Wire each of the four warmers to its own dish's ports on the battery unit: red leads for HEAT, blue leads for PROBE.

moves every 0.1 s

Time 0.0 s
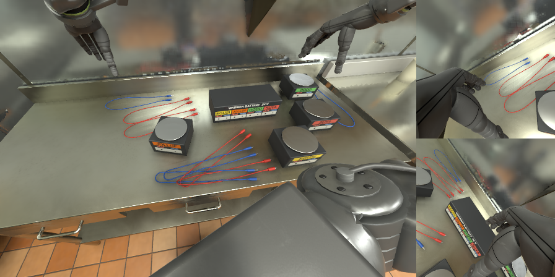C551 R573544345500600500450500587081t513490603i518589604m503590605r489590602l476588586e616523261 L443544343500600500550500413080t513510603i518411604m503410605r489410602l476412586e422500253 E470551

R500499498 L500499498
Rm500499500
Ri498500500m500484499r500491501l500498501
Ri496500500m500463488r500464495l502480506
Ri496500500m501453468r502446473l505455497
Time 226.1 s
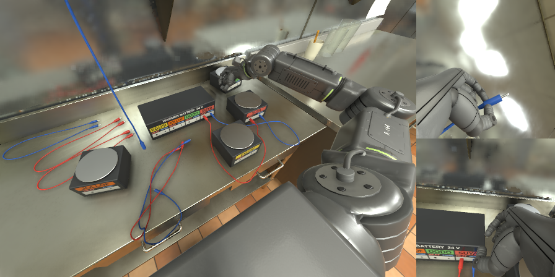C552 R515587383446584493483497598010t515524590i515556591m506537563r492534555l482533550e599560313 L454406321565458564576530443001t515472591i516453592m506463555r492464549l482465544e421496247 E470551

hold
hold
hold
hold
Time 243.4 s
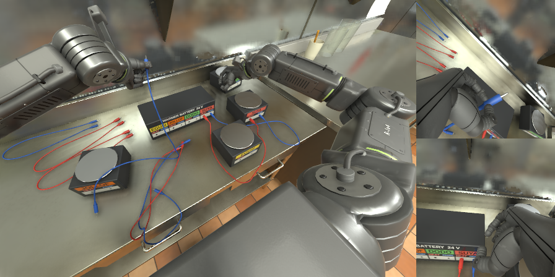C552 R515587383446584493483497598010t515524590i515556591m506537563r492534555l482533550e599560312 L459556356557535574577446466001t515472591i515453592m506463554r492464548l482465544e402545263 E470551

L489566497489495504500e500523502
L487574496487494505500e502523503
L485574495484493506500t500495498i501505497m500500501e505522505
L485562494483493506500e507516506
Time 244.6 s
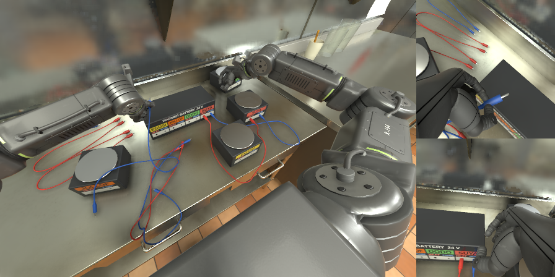C552 R516586383446584493483497598010t515524590i515556591m506537563r492534555l482533550e599560312 L451589355544560567585448491001t515472591i516453592m506462554r491464548l482465543e404554265 E470551

B499496502
B498489505
B497481508
B495473511
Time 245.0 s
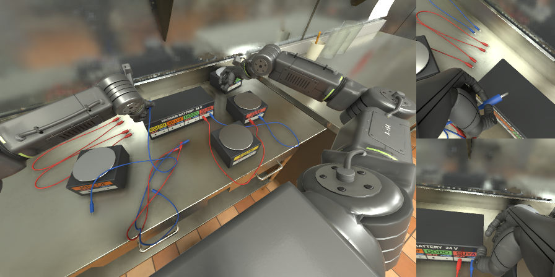C551 R516586383446584493483497598010t515524590i515556591m506537563r492534555l482533550e600560312 L452589355544560567585447491001t515472591i515453592m506462554r491464548l482465544e405554266 E470551

B494465514
B493457517
B492451520
B491447522
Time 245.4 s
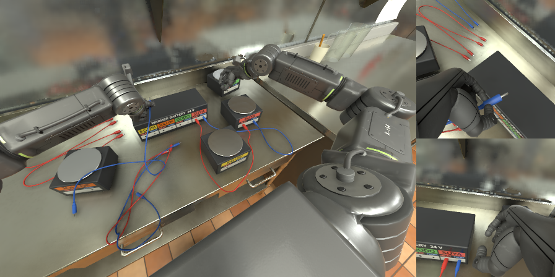C552 R516586383446584493483497598010t515524590i515556591m506537563r492534555l482533550e598560311 L452589355544560567585448491001t515472591i515453592m506462554r491464548l482465544e403554266 E470551

B490444523
B490441524
B490439525
B490438525
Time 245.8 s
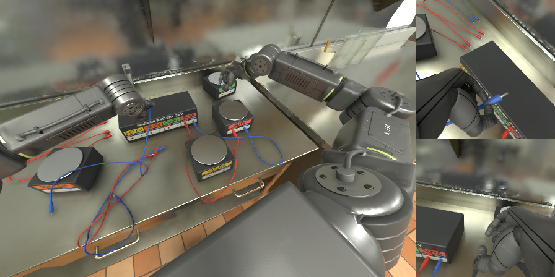C552 R516586383446584493483497598010t515524590i515556591m506537563r492534555l482533550e597560311 L451589355544560567585448491001t515472591i515453592m506462554r491464548l482465544e402554266 E470551

B490439525
B490441524
B491445523
B492450521
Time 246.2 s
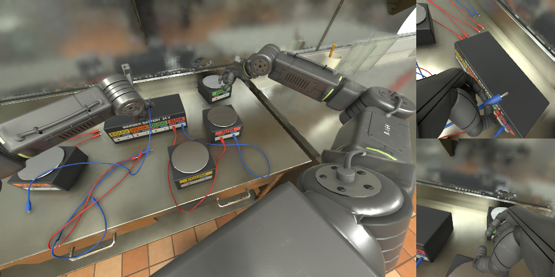C552 R515586383446584493483497598010t515524590i515556591m506537563r492534555l482533550e597560311 L451589354544560567585448491001t515472591i515453592m506462554r491464548l482465544e401554265 E470551

Lt499496499 B493455518
B493462515
B494469513
B496477510
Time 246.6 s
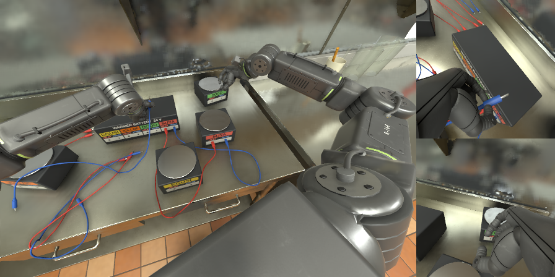C552 R515586383446584493482497598010t515524590i515556591m506537563r492534555l482533550e597560311 L451589354544560567585448492001t514472591i515453592m506462554r491464548l482465544e402554265 E470551

B498485506
B499493502
hold
hold
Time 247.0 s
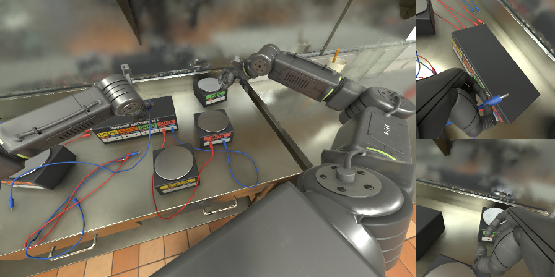C552 R515586383446584493482497598010t515524590i515556591m506537563r492534555l482533550e599560312 L451589354544560567585448492001t514472591i515453592m506462554r491464548l482465544e404554265 E470551

hold
hold
hold
hold
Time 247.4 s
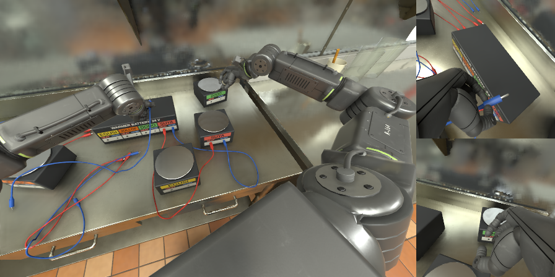C552 R516586383446584493483497598010t515524590i515556591m506537563r492534555l482533550e599560312 L451589355544560567585448491001t514472591i515453592m506462554r491464548l482465544e404554265 E470551

hold
hold
Re499502501 L494503496492497501500e505487505
L488510494484494503500e511475508
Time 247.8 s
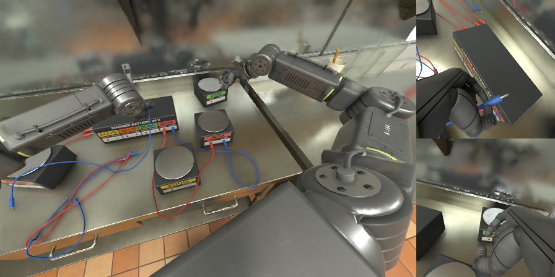C552 R516586383446584493483497598010t515524590i515556591m506537563r492534555l482533550e600560312 L451589354543561566585448493001t514472591i515453592m506462554r491464548l482465544e405553266 E470551

L483528493477492504500e519471514
L481548492475491504500t501494497i501505498e522481515
L484566493480493502500t501493497i501506497m500500499e520505515
L489576494487495501500i501507497r500500499e516524513
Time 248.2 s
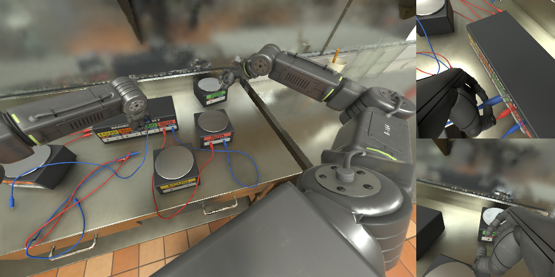C552 R515586383446584493483497598010t515524590i515556591m506537563r492534555l482533550e599560312 L445606352535578552587452514001t514471591i515453592m506462554r491464548l482465544e410547270 E470551

L494577495t501492496i501508496l500500499
L498572496i502508495m500500499
L499559497t502491496i502509495r500499499
L501545497
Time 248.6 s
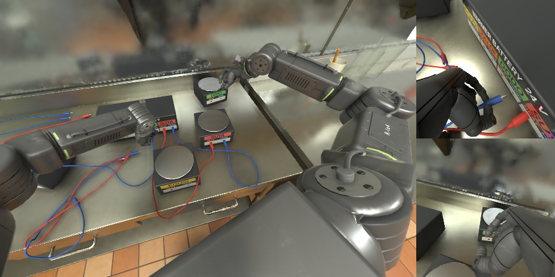C552 R516586383446584493483497598010t515524590i515556591m506537563r492534555l482533550e599560312 L444627352534580549586453517001t515471591i517453592m506462553r491464547l482465543e414558272 E470551

L501528498t501491496
L500514498
Lt501494497i500506496
Lt500496498i499504497
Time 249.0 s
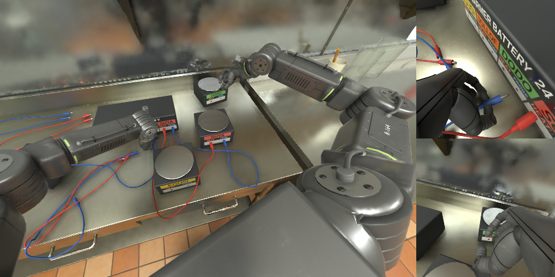C552 R515586383446584493483497598010t515524590i515556591m506537563r492534555l482533550e599560312 L444633351534580549586453517001t515471591i516453592m506462553r491464547l482465543e415562272 E470551

Lm500500501r500501501l500500501
Li500504498
hold
Lm500500501
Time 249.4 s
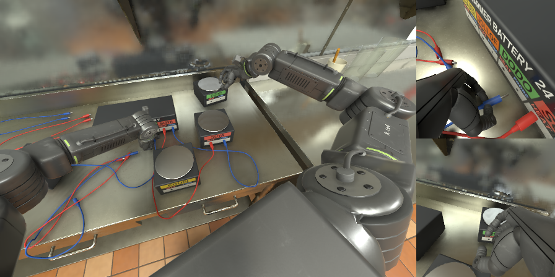C552 R515586383446584493483497598010t515524590i515556591m506537563r492534555l482533550e599560312 L444633351534580549586453517001t514471591i515453592m506462554r491465548l481465544e415562272 E470551

L500499502497498500500t501494498i501506497
L500498507494495499500m500500499
L500497509493495498500r500499499l500500499
L500498508t501494497
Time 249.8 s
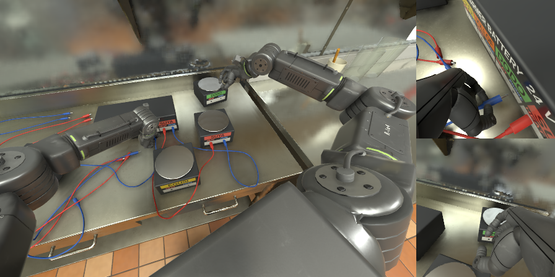C552 R515586383446584493483497598010t515524590i515556591m506537563r492534555l482533550e599560312 L444632354533582546585453523001t515471591i515453592m506462553r491464548l481465543e418563274 E470551

L499498505t501493497i502508496
L499499503t501494497i501506496
L498499503500499500500
L498499503
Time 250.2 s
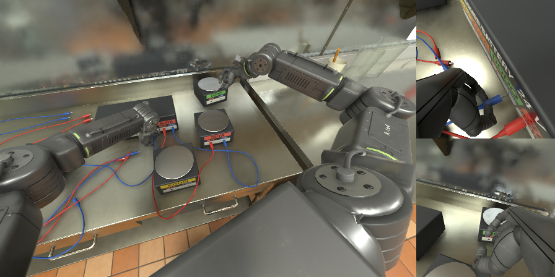C552 R515586383446584493483497598010t515524590i515556591m506537563r492534555l482533550e599560312 L444632355533583545585453525001t515471591i515453592m506463553r491464547l481465543e421563275 E470551

L499499503i501506497
hold
hold
hold
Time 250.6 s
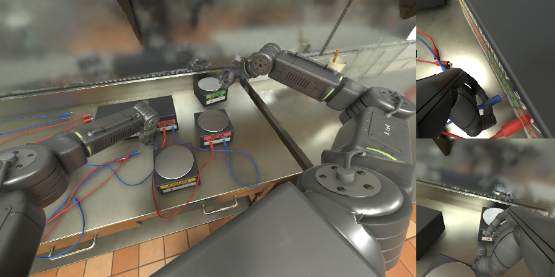C552 R515586383446584493483497598010t515524590i515556591m506537563r492534555l482533550e599560312 L444632356533583545585453525001t515471591i515453592m506463553r491464547l481465543e422564275 E470551

L499499501t501493497i502508496
L499499502t502488494i503512493
L499499504t503483490i504517488
L499499504t503480487i504519485
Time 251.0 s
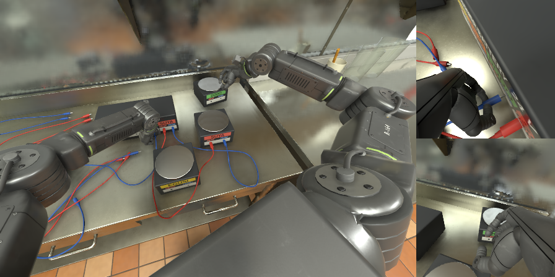C551 R515586383446584493483497598010t515524590i515556591m506537563r492534555l482533550e599560313 L444632357533583545585453525000t514471590i515453592m506463553r491464547l481465543e422564276 E470551

L499499505t504478486i505520484
L499499505e508506502
L499499503t504479486
Li505521483
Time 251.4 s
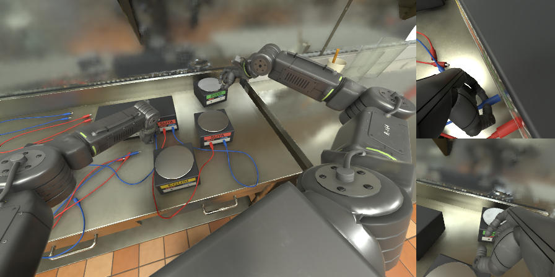C551 R515586383446584493483497598010t515524590i515556591m506537563r492534555l482533550e599560313 L444633359533583545584453525000t514470590i515453592m506463553r491464547l481465543e424565277 E470551

hold
hold
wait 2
L499499500t502489494i503512493
L500499499t500501500i500501500
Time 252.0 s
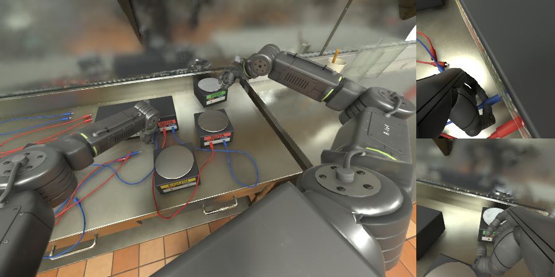C551 R515586383446584493483497598010t515524590i515556591m506537563r492534555l482533550e599560313 L444633359533583545584453525000t514470590i515453592m506463553r491464547l481465543e424566277 E470551

L500499498i500499500
Lt500502500i500498500
L501499495t501502500i500498500
L502499491t501503500i500498500
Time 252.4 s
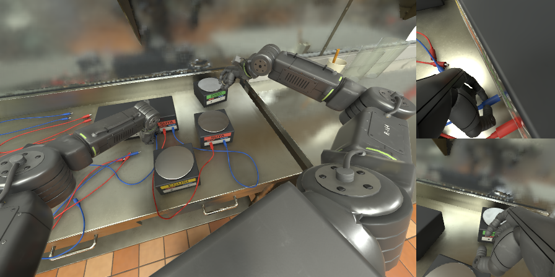C552 R515586383446584493483497598010t515524590i515556591m506537563r492534555l482533550e599560312 L444633358533583545584453525002t513472590i515451593m506463553r491464547l481465543e423566276 E470551

L504500489t500503500i499497500
L504500490t500501500
L504500493
L502500496t500499500i500499499m500501504r500502502l501501503
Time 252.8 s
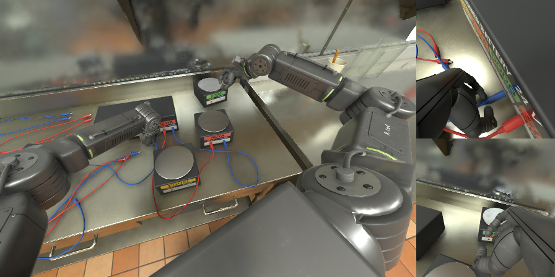C552 R515586383446584493483497598010t515524590i515556591m506537563r492534555l482533550e599560312 L445633355533583546585453525006t514474591i515448593m506463553r491464547l481465543e421565275 E470551

Li500500499m500501506r500501502
Lm500501507r500502505l501502505
Lm500500505r500501503l500500503
Lm500500504l500500503
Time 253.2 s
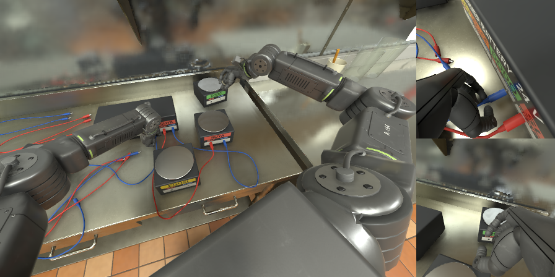C552 R515586383446584493483497598010t515524590i515556591m506537563r492534555l482533550e599560312 L445633355533583545585453525005t514473590i515447592m506464560r492466552l482467547e421566275 E470551

Lt500498500i500503500r500500504l500500503
L500500498t501496500i501505500
L499501499i501505500r500500503
L499502499t500497500i501505500
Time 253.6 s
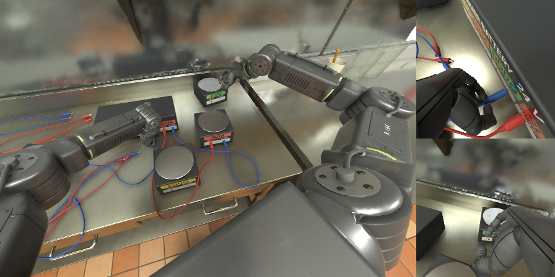C552 R515586383446584493483497598010t515524590i515556591m506537563r492534555l482533550e599560312 L445633355533583545585453525001t515471590i515451592m506464562r492466555l482467550e421566275 E470551

Lt500497500i500501500
L500500498t499500500i500499500
Lt500498498i500504497r500500499l501500499
Lt501495496i501508495m500500498r500500497l501500498
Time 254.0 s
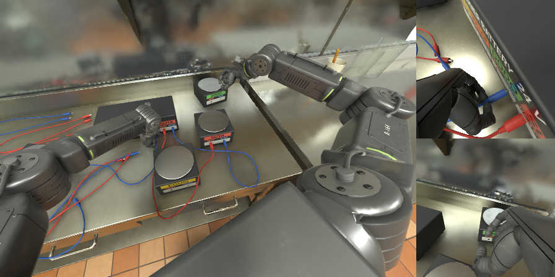C552 R515586383446584493483497598010t515524590i515556591m506537563r492534555l482533550e599560312 L445634355533583545585453525000t514469591i516452592m506464562r492466555l482467550e421566275 E470551

L500499499t501492495i502511494m500500497
L499498502t501492496l500500498
L498496505m500500497r500500498l500500498
L498496508m500500497r500500498
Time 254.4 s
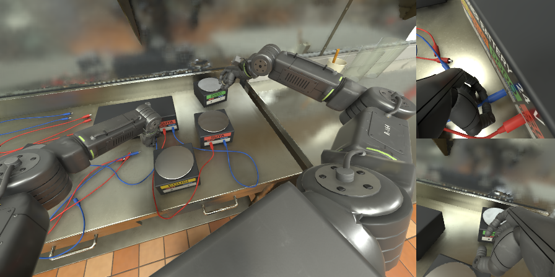C552 R515586383446584493483497598010t515524590i515556591m506537563r492534555l482533550e599560313 L445634356533583545584453525000t514468589i517454591m506464559r492466552l482467548e422566275 E470551

L497498509r500500498l501500498
L497499509m500500497r500500498
L497499507
L498499503m500500497r500500498l500500498
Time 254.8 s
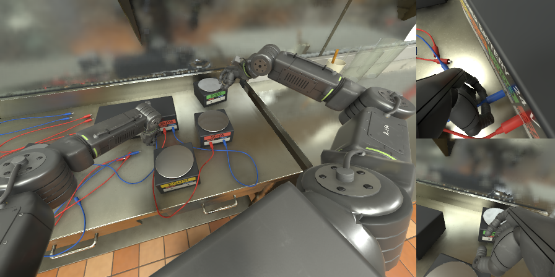C551 R515586384446584493482497598010t515524590i515556591m506537563r492534555l482533550e599560314 L445633358533583545584453526000t513468589i517454591m506464555r492466550l483467546e423567277 E470551

L499498499
L500498498
Lm500499499r500499499l500499499
hold
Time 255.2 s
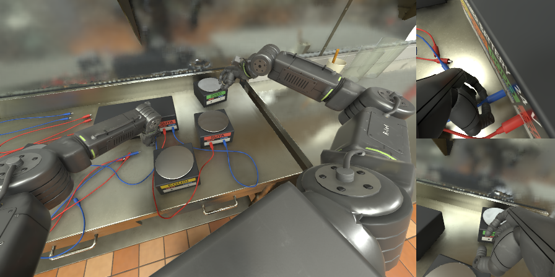C551 R515587384446584493483498598010t515524590i515556591m506537563r492534555l482533550e599560313 L445633356533583545584453526000t513468589i517454591m506464554r492467549l482467544e422566276 E470551

hold
hold
Lt502492496i501510495r499499499l500499499
L499498501
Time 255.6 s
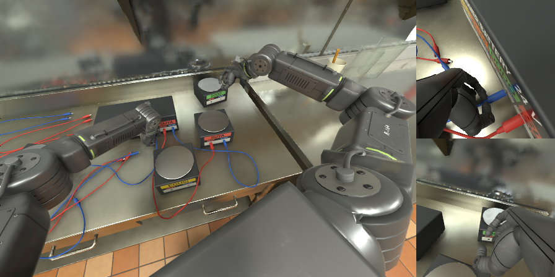C552 R515586383446584493483497598010t515524590i515556591m506537563r492534555l482533550e599560313 L445633356533583545584453525000t514468589i516454591m506463553r492465548l482466543e422566275 E470551

L498498506e507506501
L497499509e511508503
L497499509
hold
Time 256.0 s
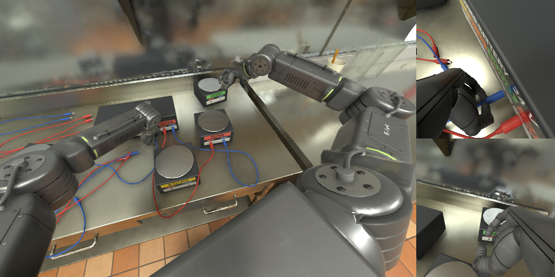C551 R515586384446584493483497598010t515524590i515556591m506537563r492534555l482533550e599560314 L445633358533583545584453525000t513468589i516454591m506463553r491465547l482465543e423568277 E470551

hold
L498500508
hold
hold
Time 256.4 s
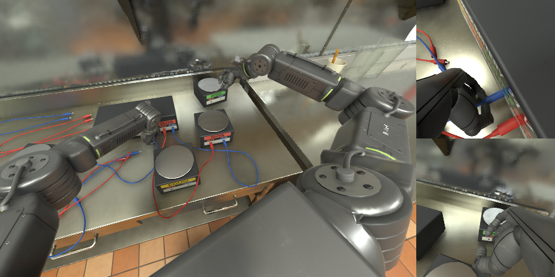C551 R515586384446584493483497598010t515524590i515556591m506537563r492534555l482533550e599560313 L445634358533583545584453526000t513468589i516454591m506463553r491465547l482465543e424568276 E470551

hold
hold
R500500500 L500497499
L501497494
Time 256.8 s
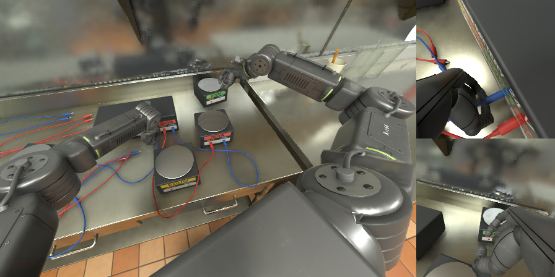C551 R515586384446584493483497598010t515524590i515556591m506537563r492534555l482533550e599560313 L445634358533583546584453525000t513468589i516454592m506463553r491465547l482465543e424568276 E470551

L501497493
hold
hold
hold
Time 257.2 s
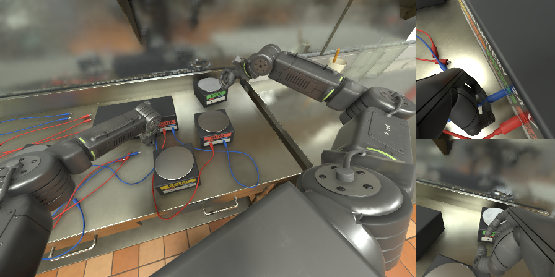C552 R516586383446584493483498598010t515524590i515556591m506537563r492534555l482533550e600560312 L445633356533583545584453525000t514468589i516454592m506463553r491465547l482465543e422568274 E470551

hold
hold
hold
Lr500499500
Lt501496498i501504496m500500503r500500501l500500501
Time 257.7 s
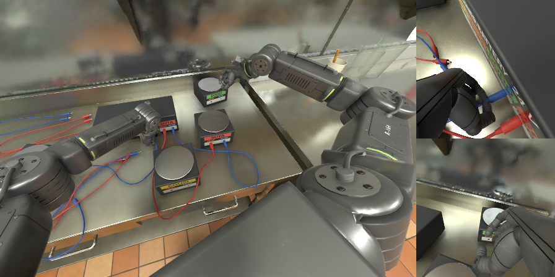C552 R516586383446584493483498598010t515524590i515556591m506537563r492534555l482533550e600560312 L445633356533583545584453525000t515468589i516454592m506463553r491465547l482465543e422568274 E470551

Lt500504500i500496499m500500505r500501503l500501503
Lt500508502i499492500m500502507r500501505l501502506
Lt499508502i499492500m499501506r500501504
L499499499t500505501i499493500m499500505
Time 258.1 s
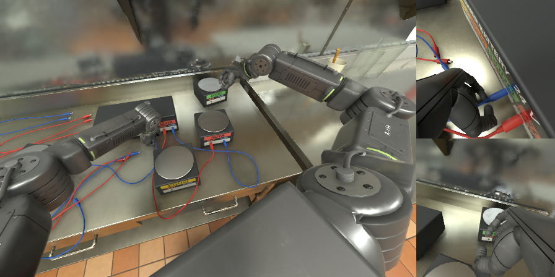C552 R516586383446584493483497598010t515524590i515556591m506537563r492534555l482533550e599560312 L445633356533583545585453525003t515473590i515449591m506464559r491466551l482467547e422568274 E470551

Lt500502500i500498500r500500502
Ll500500502
Lr500500502
Lr500500502
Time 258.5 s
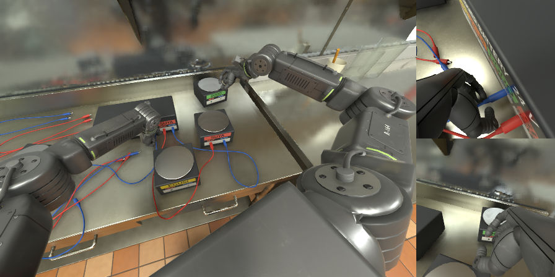C552 R515586383446584493483498598010t515524590i515556591m506537563r492534555l482533550e599560312 L445633356533583545584453525009t515476591i515445592m505464562r491466554l482467550e422568274 E470551

L500498497
L498494495
L497489493
L497480489e487484496
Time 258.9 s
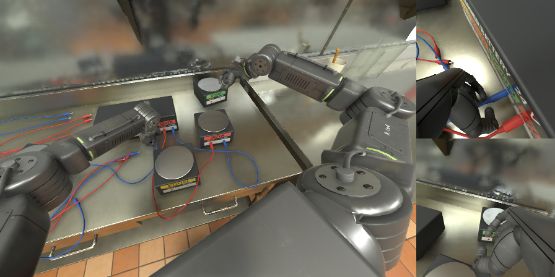C552 R516586383446584493483497598010t515524590i515556591m506537563r492534555l482533550e599560312 L445632355533583545585453525009t515476591i515445592m505464562r491466555l482467550e421567274 E470551

L499472486e485473496
L501463485e486461497
L502463486e490459498
L502472489
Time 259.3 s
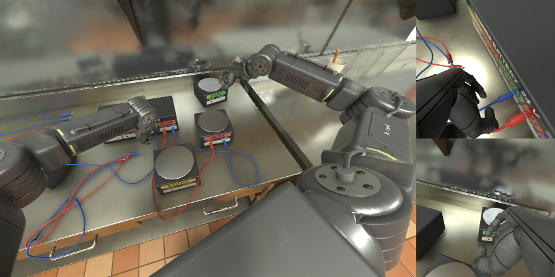C552 R516586383446584493482497598010t515524590i515556591m506537563r492534555l482533550e600560312 L445622352533583546585453525009t515476591i515445592m505464562r491466555l482467550e416557273 E470551

hold
hold
hold
hold
